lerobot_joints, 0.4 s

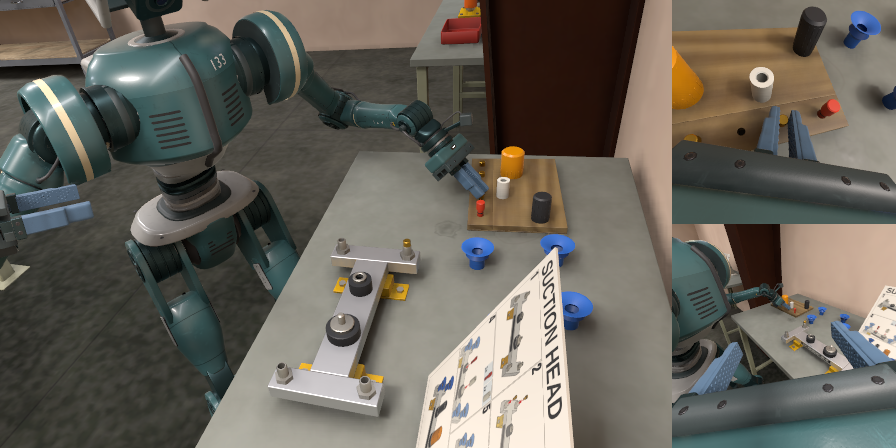R joints 2 51 37 120 -42 91 -52, 303 -274 1187, 11 98 -18, 98 -7 20, 110. L joints -26 40 22 124 -150 59 21, 411 445 890, 72 15 -68, 20 -98 0, 12. Torso joints 417. Base. Camera 984 -350 1500, -67 48 -57, 64 75 -13
{"right_j1.pos": 2.4, "right_j2.pos": 50.7, "right_j3.pos": 37.0, "right_j4.pos": 119.8, "right_j5.pos": -42.0, "right_j6.pos": 90.5, "right_j7.pos": -52.2, "right_grip.pos": 100, "left_j1.pos": -25.6, "left_j2.pos": 39.8, "left_j3.pos": 22.4, "left_j4.pos": 123.7, "left_j5.pos": -149.8, "left_j6.pos": 58.5, "left_j7.pos": 21.0, "left_grip.pos": 11, "t1.pos": 416.6, "forward.pos": 0.0, "left.pos": 0.0, "turn_left.pos": 0.0}

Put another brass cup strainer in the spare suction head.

{"right_j1.pos": 2.4, "right_j2.pos": 50.6, "right_j3.pos": 37.0, "right_j4.pos": 119.7, "right_j5.pos": -42.1, "right_j6.pos": 90.6, "right_j7.pos": -52.3, "right_grip.pos": 100, "left_j1.pos": -20.9, "left_j2.pos": 45.4, "left_j3.pos": 21.4, "left_j4.pos": 129.4, "left_j5.pos": -145.7, "left_j6.pos": 66.4, "left_j7.pos": 24.2, "left_grip.pos": 7, "t1.pos": 417.3, "forward.pos": -0.1, "left.pos": -0.2, "turn_left.pos": 0.0}
